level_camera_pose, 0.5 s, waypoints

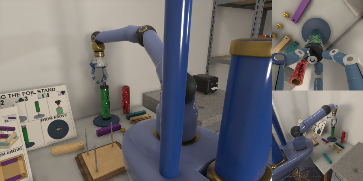R -212 269 1033, 1 100 0, -68 1 73, 28, tips 0 -28 147, 16 10 146, -14 11 145. Base. Camera 538, 0 30 95, 100 1 0
R447567508501600500432501573028t500500500i500500500m500500500 B500500500

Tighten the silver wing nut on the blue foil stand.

R447567509501600500459500591029t500501500i501500501m496499501
